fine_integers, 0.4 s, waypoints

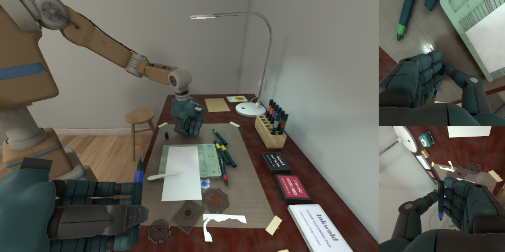R 711 141 207, 21 80 -56, -77 -22 -60, 10, tips 0 -21 179, 43 15 183, 14 15 183, -14 15 183, -43 15 183. L 395 567 36, -2 12 -99, 17 -98 -13, 6, tips 0 21 181, 43 -12 184, 14 -12 184, -14 -12 184, -43 -12 184. Camera 909 108 485, -63 58 -52, 69 73 -2
71062,14075,20689,-19100,10564,2861,1031,0,-2109,17939,4273,1502,18307,1425,1502,18307,-1424,1502,18307,-4273,1502,18307,39489,56715,3630,-30044,-2544,135,640,0,2068,18103,4273,-1152,18411,1424,-1152,18411,-1424,-1153,18411,-4273,-1151,18411

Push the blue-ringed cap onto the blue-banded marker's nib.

71056,14080,20713,-19100,10564,2863,0,0,-209,17239,4273,546,17938,1424,545,17938,-1424,546,17938,-4273,546,17938,39517,56725,3793,-30049,-2544,138,0,0,-422,16978,4273,-263,17984,1424,-264,17984,-1424,-264,17984,-4273,-262,17984
